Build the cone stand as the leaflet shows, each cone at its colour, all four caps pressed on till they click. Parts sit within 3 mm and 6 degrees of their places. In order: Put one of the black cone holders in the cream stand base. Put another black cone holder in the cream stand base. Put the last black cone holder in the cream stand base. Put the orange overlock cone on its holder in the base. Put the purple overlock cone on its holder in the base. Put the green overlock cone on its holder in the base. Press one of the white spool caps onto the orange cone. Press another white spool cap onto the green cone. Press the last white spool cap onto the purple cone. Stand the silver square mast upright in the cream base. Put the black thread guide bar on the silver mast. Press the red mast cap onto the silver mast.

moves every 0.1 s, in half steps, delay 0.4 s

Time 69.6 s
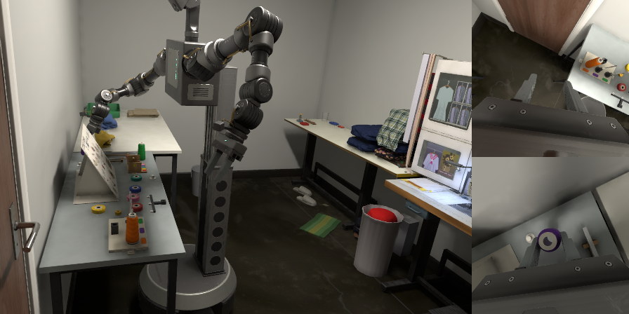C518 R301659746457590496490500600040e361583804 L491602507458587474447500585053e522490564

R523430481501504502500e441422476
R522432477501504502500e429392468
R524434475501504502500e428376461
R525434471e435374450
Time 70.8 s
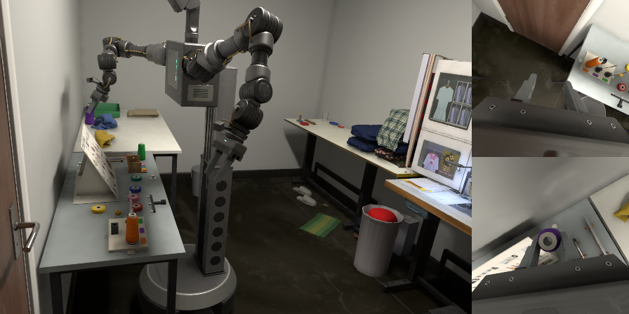C518 R317609725451587498497501600040e331528780 L491602507458587474447500585053e522491564

R526440406e542416397
R522452401500498497500e545436403
R515472405e540458413
R506494417499496498500e527484429
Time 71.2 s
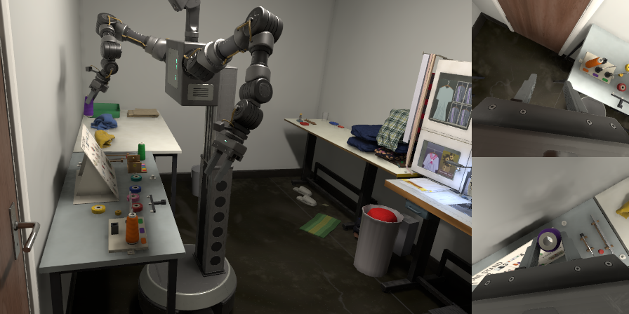C518 R322593708451587499498500600040e332500754 L491603507458587474447500585053e523490564

R504506445e510504455
hold
R499502498500500500500
hold
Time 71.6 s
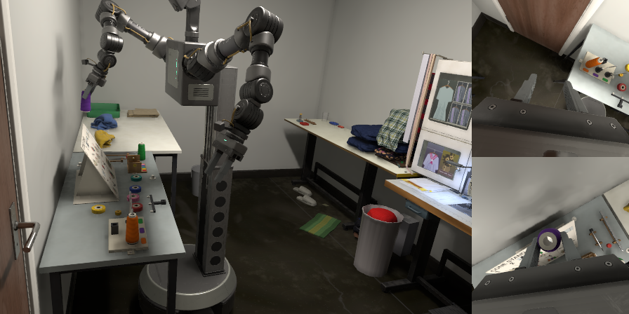C518 R326585690452588499497500600040e340485733 L492602507458587474447500585053e523490564

hold
R501498502 B500500501
B500500506
B500500515
